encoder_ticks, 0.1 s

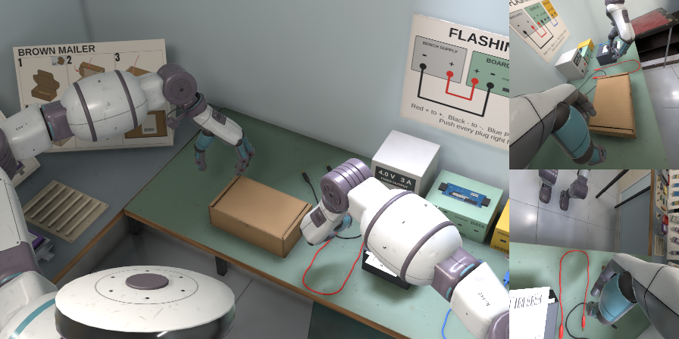R joints 131 36 -88 107 92 -69 -78, 750 -1 105, 66 -1 -75, -59 62 -52, 3, tips 22 40 152, 24 74 153, 8 54 91. L joints -33 118 74 95 115 -65 -28, 759 330 138, -10 9 -99, -54 83 12, 68, tips 21 -14 153, 30 -102 154, 6 -103 155. Torso joints 272. Base. Camera -203 -472 1306, 59 43 -69, 56 -83 -4
3541,2454,1043,3268,3092,1261,1166,3,22,40,152,24,74,153,8,54,91,1672,3387,2886,3131,3352,1309,1733,68,21,-14,153,30,-102,154,6,-103,155,272,0,0,2048

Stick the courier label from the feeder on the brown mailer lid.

3547,2492,1030,3336,3030,1265,1114,9,21,34,153,23,81,155,8,54,93,1673,3386,2886,3131,3351,1308,1734,69,21,-14,153,30,-102,154,6,-103,155,272,0,0,2048
